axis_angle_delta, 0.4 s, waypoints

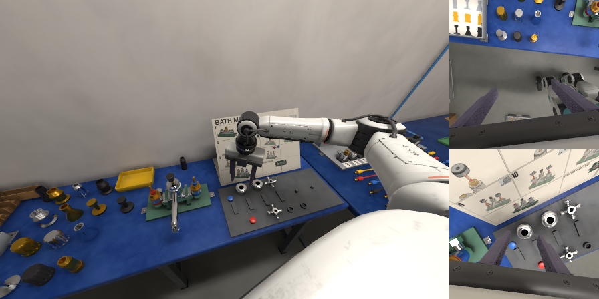R 445 -296 86, 0 0 -100, -76 -65 0, 64. L 319 359 312, 0 0 -100, 0 -100 0, 128. Base. Head -30 40. Camera 143 -43 572, 66 -38 -64, -50 -87 0

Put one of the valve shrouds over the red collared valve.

right position: -0.1 -0.2 -6.1; rotation: -0.17 0.01 -0.99 0.2
left position: 0.0 0.0 0.0
head: 0.1 0.0
